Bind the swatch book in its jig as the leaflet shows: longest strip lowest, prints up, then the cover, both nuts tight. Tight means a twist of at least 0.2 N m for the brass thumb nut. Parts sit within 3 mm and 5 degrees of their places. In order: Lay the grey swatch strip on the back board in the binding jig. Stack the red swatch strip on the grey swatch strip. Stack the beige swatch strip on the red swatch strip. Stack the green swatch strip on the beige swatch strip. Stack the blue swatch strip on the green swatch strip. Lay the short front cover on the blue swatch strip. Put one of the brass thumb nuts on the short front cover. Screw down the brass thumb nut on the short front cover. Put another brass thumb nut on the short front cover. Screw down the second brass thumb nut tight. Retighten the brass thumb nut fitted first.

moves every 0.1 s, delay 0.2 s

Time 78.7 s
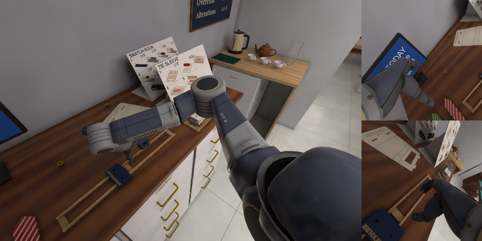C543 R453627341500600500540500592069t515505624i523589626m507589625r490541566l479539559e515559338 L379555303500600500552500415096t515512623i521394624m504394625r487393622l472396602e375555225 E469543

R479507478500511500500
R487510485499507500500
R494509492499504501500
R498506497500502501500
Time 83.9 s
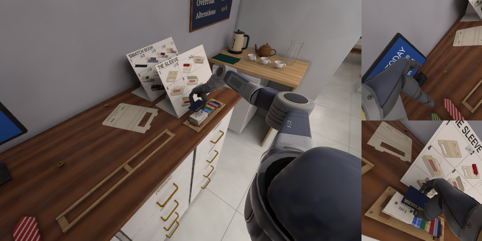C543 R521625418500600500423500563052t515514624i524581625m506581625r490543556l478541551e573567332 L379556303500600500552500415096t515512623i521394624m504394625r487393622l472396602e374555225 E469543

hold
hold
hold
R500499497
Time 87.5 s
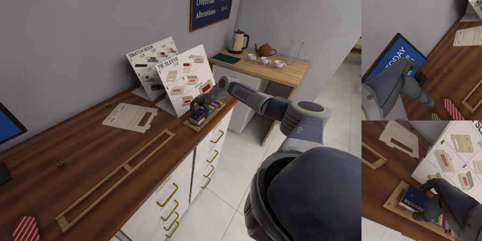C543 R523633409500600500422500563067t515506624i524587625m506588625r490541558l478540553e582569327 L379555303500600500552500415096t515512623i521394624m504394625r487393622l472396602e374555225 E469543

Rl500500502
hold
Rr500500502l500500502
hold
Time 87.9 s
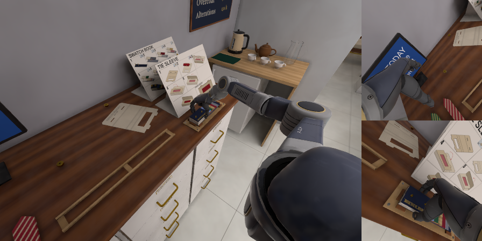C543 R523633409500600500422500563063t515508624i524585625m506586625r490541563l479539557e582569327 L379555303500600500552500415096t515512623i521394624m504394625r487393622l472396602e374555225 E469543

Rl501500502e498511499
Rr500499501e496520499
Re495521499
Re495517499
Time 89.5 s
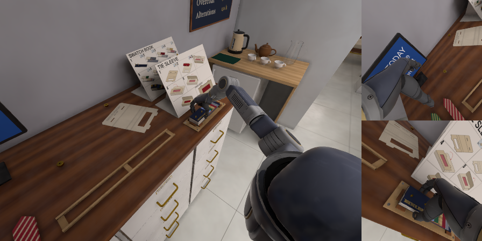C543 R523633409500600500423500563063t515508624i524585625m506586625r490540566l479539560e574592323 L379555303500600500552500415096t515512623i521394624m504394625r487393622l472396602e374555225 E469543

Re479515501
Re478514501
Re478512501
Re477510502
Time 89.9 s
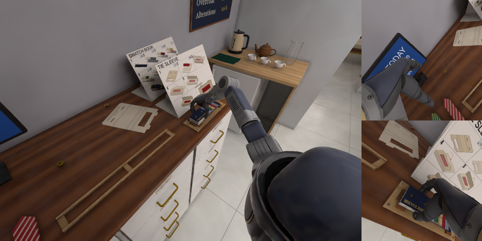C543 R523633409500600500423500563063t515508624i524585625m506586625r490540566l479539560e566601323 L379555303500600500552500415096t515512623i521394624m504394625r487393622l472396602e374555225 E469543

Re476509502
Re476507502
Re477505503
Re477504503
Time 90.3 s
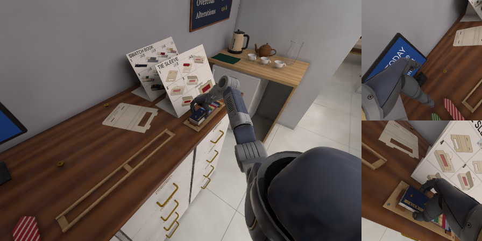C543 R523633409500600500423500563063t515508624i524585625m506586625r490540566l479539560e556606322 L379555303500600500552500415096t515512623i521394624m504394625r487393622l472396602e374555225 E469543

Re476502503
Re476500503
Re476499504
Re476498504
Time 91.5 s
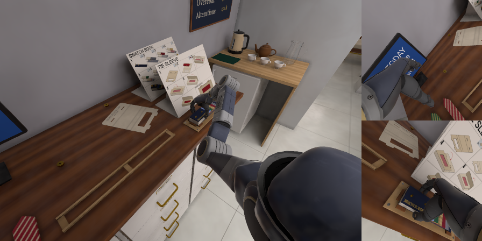C543 R523633409500600500422500563063t515508624i524585625m506586625r490540566l479539560e526605325 L379555303500600500552500415096t515512623i521394624m504394625r487393622l472396602e374555225 E469543

R501492498
R503484494
R506477488500502500500
R511468480500504500500
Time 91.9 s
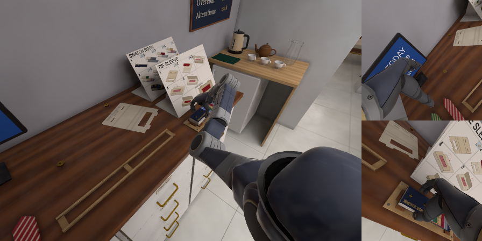C543 R524631408500600500422500563063t515508624i524585625m506586625r490540566l479539560e520601326 L379555303500600500552500415096t515512623i521394624m504394625r487393622l472396602e374555225 E469543

R516460472499505500500
R522453463499507500500
R526449456500509500500e495494503
R524459461500508499500e478478507
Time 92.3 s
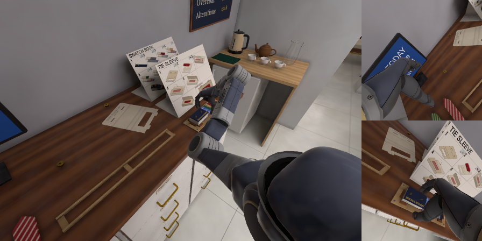C543 R529616399500600500427500568063t515508624i524585625m506586625r490540566l479539560e519601326 L379555303500600500552500415096t515512623i521394624m504394625r487393622l472396602e374555225 E469543

R518474470499506500500e459456509
R513483475498504500500e460449508
R511486476498503500500e470453505
R513485476499504499500e478457503
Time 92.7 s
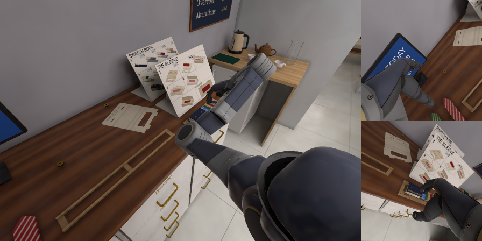C543 R538601384500600501435499576063t515508624i524585625m506586625r490540566l479539560e509592328 L379555303500600500552500415096t515512623i521394624m504394625r487393622l472396602e374555225 E469543

R521482466500507499500e482452502
R530480452500509499500e487445502
R533485444499510500500e497448503 Le500500500
R533492443499510500500e505456504
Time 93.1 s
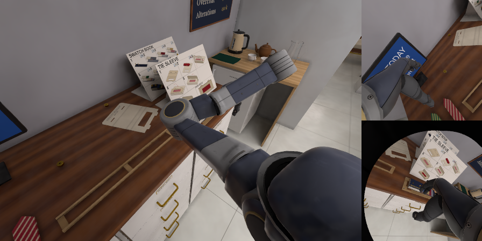C543 R546594371500600501442499581063t515508624i524585625m506586625r490540566l479539560e499571329 L379555303500600500552500415096t515512623i521394624m504394625r487393622l472396602e374555225 E469543

R531497447499510499500e512465505
R529498452499509499500e518471507
R525499460499508500500e520477508
R520500468499506500500e520482506
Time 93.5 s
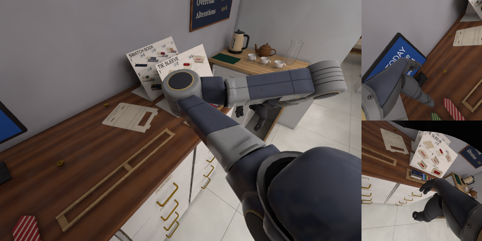C543 R559591348500600501455499589063t515508624i524585625m506586625r490540566l479539560e501552332 L379555304500600500552500415096t515512623i521394624m504394625r487393622l472396602e374555225 E469543

R515499478499504499500e514487503
R510499486499503499500e508491501
R505499493e503493499
R501500497
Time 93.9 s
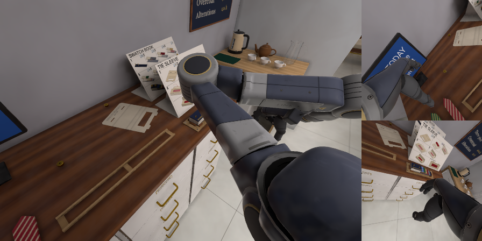C543 R566591336500600501463499593063t515508624i524585625m506586625r490540566l479539560e509543335 L379555304500600500552500415096t515512623i521394624m504394625r487393622l472396602e374555225 E469543

hold
hold
hold
hold
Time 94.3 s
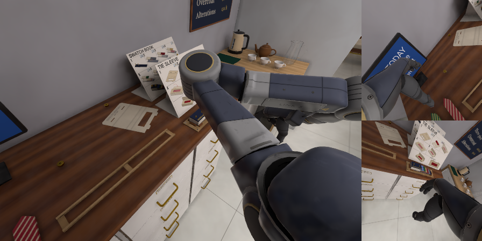C543 R567591335500600500463500593063t515508624i524585625m506586625r490540566l479539560e510541334 L379555304500600500552500415096t515512623i521394624m504394625r487393622l472396602e374555225 E469543

R502500499
hold
R502500499
hold
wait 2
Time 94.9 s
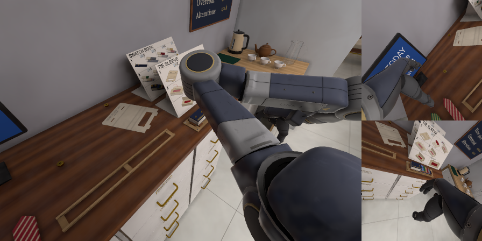C543 R567591335500600500463500593063t515508624i524585625m506586625r490540566l479539560e511541335 L379555304500600500552500415096t515512623i521394624m504394625r487393622l472396602e374555225 E469543

B502496494
B506486481
B511475466
B515465453
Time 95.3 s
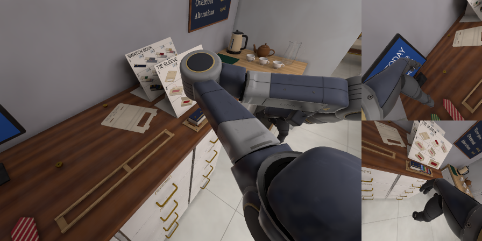C543 R567590335501600500463500593063t515508624i524585625m506586625r490540566l479539560e510542335 L379555304500600500552500415096t515512623i521394624m504394625r487393622l472396602e375555225 E469543

B518456442
B520450434
B521447430
B521448430
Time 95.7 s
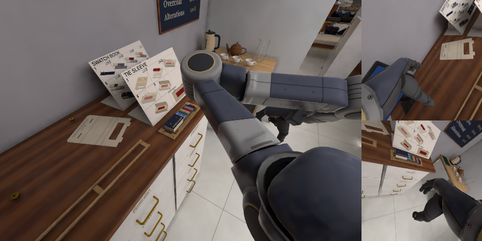C543 R568591336501600500463501593063t515508624i524585625m506586625r490540566l479539560e508542333 L380555305500600500552500414096t515512623i521394624m504394625r487393622l472396602e374555220 E469543

B520450434
B518456440
B515463450
B512473463
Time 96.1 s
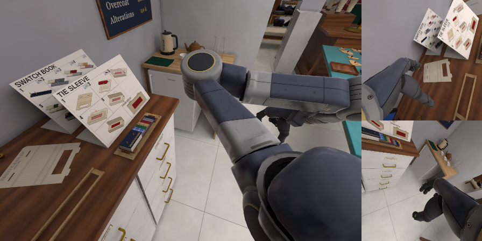C543 R567591334500600500463500593063t515508624i524585625m506586625r490540566l479539560e507541332 L379555303500600500552500415096t515512623i521394624m504394625r487393622l472396602e372555219 E469543

B507484478
B504494490
B508496491
B518492481
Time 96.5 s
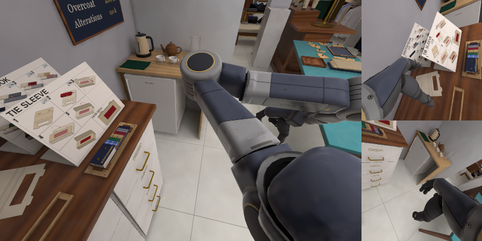C543 R567591334500600499463500593063t515508624i524585625m506586625r490540566l479539560e509541332 L379555303500600499552499415096t515512623i521394624m504394625r487393622l472396602e372555222 E469543

B528486469
B537481458
B544477451
B547476448
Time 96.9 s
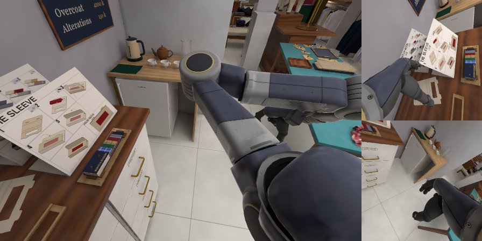C542 R567590336501600501463500593063t515508624i524585625m506586625r490540566l479539560e510542336 L379555305501600501552500415096t515512623i521394624m504394625r487393622l472396602e375555225 E469543

B547476448
B543477451
B538480457
B530485465
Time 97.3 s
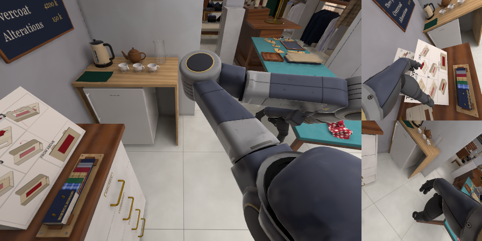C543 R567591334501600499463501593063t515508624i524585625m506586625r490540566l479539560e509541330 L379555303500600499552499415096t515512623i521394624m504394625r487393622l472396602e375555218 E469543

R501499497 B520490476
B509495489
hold
hold
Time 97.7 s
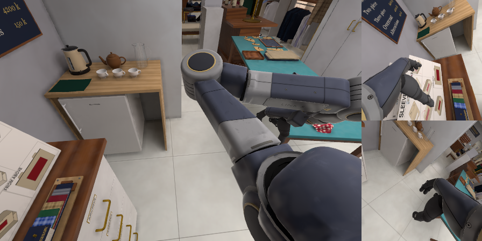C543 R567591334500600499463501593063t515508624i524585625m506586625r490540566l479539560e511541332 L380555303500600499552499415096t515512623i521394624m504394625r487393622l472396602e374555221 E469543

hold
hold
hold
hold
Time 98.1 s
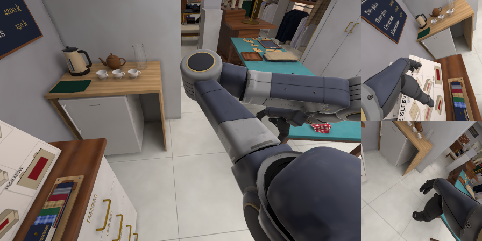C543 R567590335500600500464500593063t515508624i524585625m506586625r490540566l479539560e511541336 L379555303500600500552500415096t515512623i521394624m504394625r487393622l472396602e374555226 E469543

hold
hold
hold
hold
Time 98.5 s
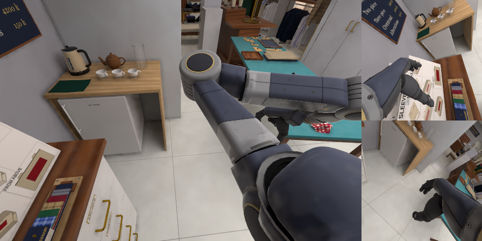C543 R567591335500600500463501593063t515508624i524585625m506586625r490540566l479539560e511542334 L379555304500600500552500415096t515512623i521394624m504394625r487393622l472396602e374555224 E469543

R500504499e497505499 L500504500e500504501
R500512500e497513499 L500512501e500512502
R501519500e498519499 L501518500e500519502
R501520500e498521499 L501520499e500521501
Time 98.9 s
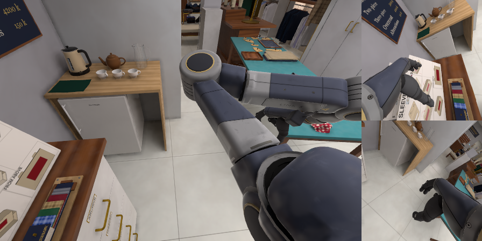C543 R567591335500600500463500593063t515508624i524585625m506586625r490540566l479539560e510541335 L379555304500600500552500415096t515512623i521394624m504394625r487393622l472396602e374554225 E469543

R501516499e498518500 L501516498e500517501
R501508498e498510500 L501508498
R501502498
hold
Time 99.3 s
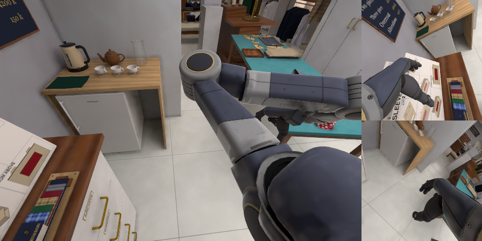C543 R567591335501600500463500593063t515508624i524585625m506586625r490540566l479539560e511541334 L379555304500600500552500415096t515512623i521394624m504394625r487393622l472396602e374555225 E469543

hold
hold
E504499
E520495
E548488
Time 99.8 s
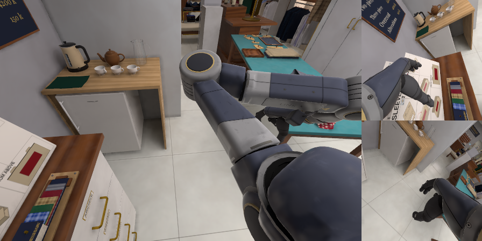C543 R567591335500600500463500593063t515508624i524585625m506586625r490540566l479539560e511541335 L379555304500600500552500415096t515512623i521394624m504394625r487393622l472396602e374555225 E469543

E581480
E612472
E634467
E646464
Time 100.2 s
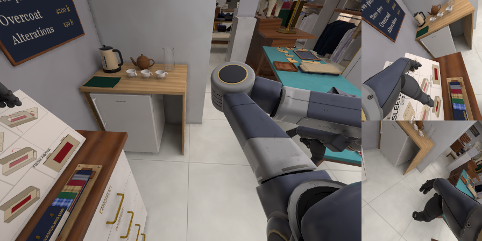C540 R589592316500600500485500599063t515508624i524585625m506586625r490540566l479539560e534543329 L399556328500600500531500405096t515512623i521394624m504394625r487393622l472396602e376556253 E482540

E646464
E634467
E612472
E580480
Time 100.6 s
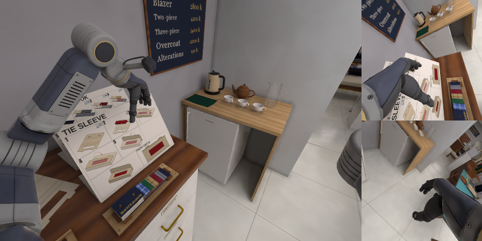C531 R623595245500600500546500589063t515508624i524585625m506586625r490540566l479539560e585546288 L476560366500600500470500405096t515512623i521394624m504394625r487393622l472396602e413560318 E518531

E546489
hold
hold
hold
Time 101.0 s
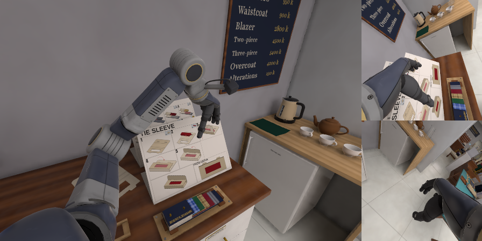C526 R622597202500600500573500568063t515508624i524585625m506586625r490540566l479539560e601548255 L523562365500600500440500420096t515512623i521394624m504394625r487393622l472396602e449561341 E537526

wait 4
Lr500504501
Li501500500m501500500r500524499l501512505
Li502500500m502500500r501558481l504543504
Li502500500r502559455l507562480
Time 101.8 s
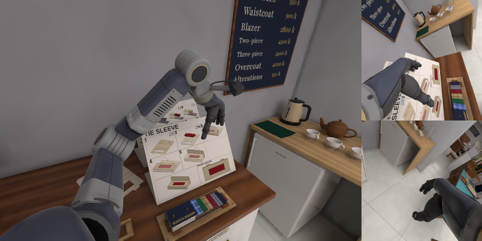C526 R621597201500600500574500567063t515508624i524585625m506586625r490540566l479539560e601548253 L525562365500600500439500421096t515512623i521394624m504394625r488394622l472396602e450562342 E538526

Lr503537450l505549456
Lr501510468l503521458
Lr501501490
Lr500500498l500499492
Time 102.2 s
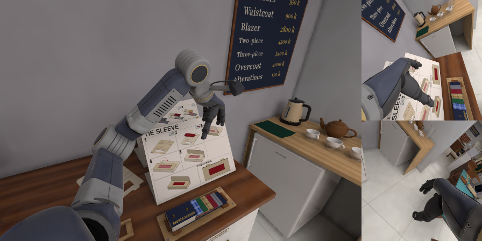C526 R621597201500600500574500567063t515508624i524585625m506586625r490540566l479539560e601548253 L525562365500600500439500421096t515512623i523394624m506394625r490460581l478460584e450562342 E538526

L498499500500499500500t500495501i501509501m500506500r500499496
L495499503500497500500t500488501i501515501m500512500e496496499
L489499507500494500500t500488501i500514500m500512500l501500499e488492497
L481500513500489500500t500487500i500511500m500512500r500500499e480486494
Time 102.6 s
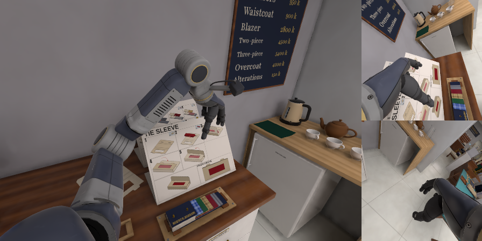C526 R621597201500600500574500567063t515508624i524585625m506586625r490540566l479539560e601548253 L525562365500600500439500421096t515511623i523397625m506395625r490460569l478461561e450561342 E538526

L473500521500483500500t500488500i500512500m500512500e479487493
L465499528500477500500t500487500i500513500m500512500e481490493
L458499534500472500500t500488500i500506500m500512500e486497495
L452499538501468500500t500496500i500505500m500505500e489500496
